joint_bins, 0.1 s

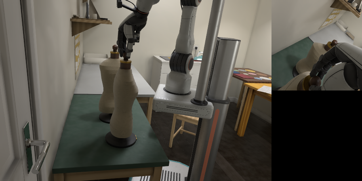R joints -66 -6 107 -73 119 79, 328 288 467, 0 0 -100, 62 -78 0, 20, tips 18 45 176, 33 84 177, 9 89 178, -14 61 79, -31 60 72. Torso joints 584. Base. Camera 86 1209 608, 18 -93 -32, -97 -22 8

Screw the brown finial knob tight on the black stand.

128 128 128 128 128 128 11 128 128 128 128 128 128 128 128 128 128 128 128 128 128 128 128 128 128 128
